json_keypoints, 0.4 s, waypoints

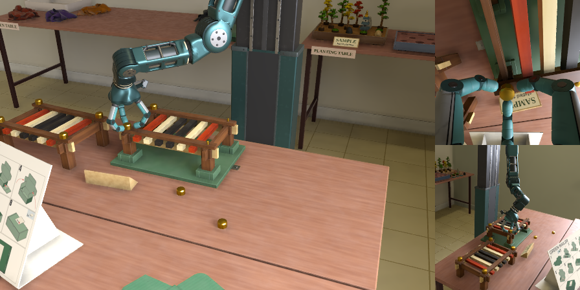R 293 -330 865, 0 0 -100, 68 73 0, 36, tips 0 -27 136, 23 13 136, -22 13 136. Base. Camera 1345 387 1466, -82 -32 -47, -36 93 0
{"arm": {"points": [293.3, -330.5, 985.1, 274.4, -350.5, 865.0, 312.4, -309.5, 865.2], "thumb": [0.0, -26.6, 135.9], "index": [22.8, 13.1, 136.4], "middle": [-22.3, 12.9, 136.3]}, "base": [0.0, 0.0, 0.000]}

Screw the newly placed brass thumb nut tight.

{"arm": {"points": [293.2, -330.2, 985.5, 281.7, -355.3, 865.5, 304.5, -304.4, 865.6], "thumb": [0.0, -26.5, 135.9], "index": [22.3, 12.6, 135.9], "middle": [-22.5, 13.1, 136.5]}, "base": [-0.2, 0.0, 0.000]}
